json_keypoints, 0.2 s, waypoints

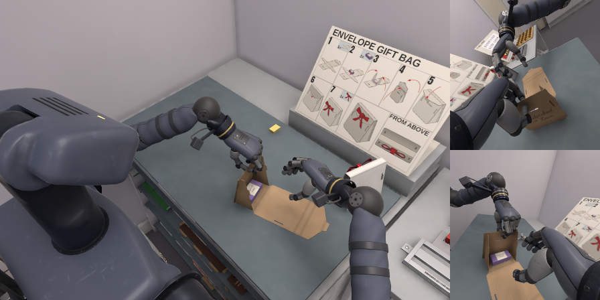R 516 -58 939, -16 59 -79, 58 71 40, 53, tips 15 9 125, 21 78 126, 4 77 125, -12 78 122, -27 80 109. L 493 63 914, 4 -12 -99, -29 95 -12, 0, tips 17 -36 106, 20 -49 106, 6 -45 63, -10 -43 56, -22 -41 51. Base. Camera 32 -340 1652, 47 51 -72, 68 -73 -7
{"right": {"points": [535.4, -128.0, 1034.6, 494.7, -83.4, 924.6, 536.9, -31.8, 954.1], "thumb": [15.3, 9.2, 124.5], "index": [21.2, 77.6, 125.5], "middle": [4.1, 76.5, 125.2], "ring": [-12.3, 77.6, 121.9], "little": [-27.3, 79.7, 109.2]}, "left": {"points": [488.4, 77.5, 1032.6, 489.8, 72.9, 912.3, 495.7, 53.9, 914.8], "thumb": [17.1, -35.9, 106.3], "index": [19.6, -49.4, 106.4], "middle": [6.3, -45.5, 63.1], "ring": [-9.9, -43.0, 56.2], "little": [-21.7, -41.5, 51.0]}, "base": [0.0, 0.0, 0.000]}

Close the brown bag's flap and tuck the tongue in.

{"right": {"points": [538.2, -143.2, 1032.8, 511.1, -101.3, 920.0, 529.8, -54.7, 947.3], "thumb": [15.3, 20.2, 124.5], "index": [21.2, 73.3, 125.5], "middle": [4.1, 71.5, 125.2], "ring": [-12.3, 72.6, 121.9], "little": [-27.3, 74.7, 109.3]}, "left": {"points": [489.1, 78.4, 1030.7, 490.3, 73.3, 910.4, 496.2, 54.4, 912.9], "thumb": [18.0, -40.8, 104.4], "index": [20.5, -44.5, 103.0], "middle": [6.2, -45.4, 63.5], "ring": [-10.0, -43.3, 56.1], "little": [-21.3, -41.5, 51.0]}, "base": [0.4, 0.0, 0.001]}
